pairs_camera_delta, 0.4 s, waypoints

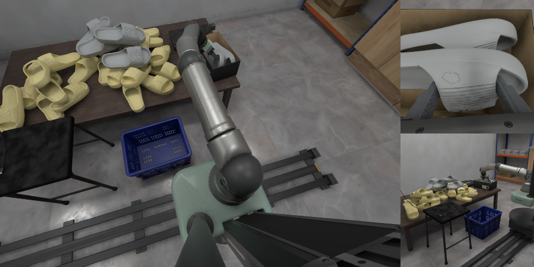R 74 -494 962, 51 6 86, 51 78 -36, 74. Base. Camera 1126, 0 -42 -91

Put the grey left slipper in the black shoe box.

position x=+0 y=+14 z=+30 rotation rx=-0.3 ry=-1.3 rz=-0.1 grip=-10 | base forward=+0 left=+0 turn_left=+0.0
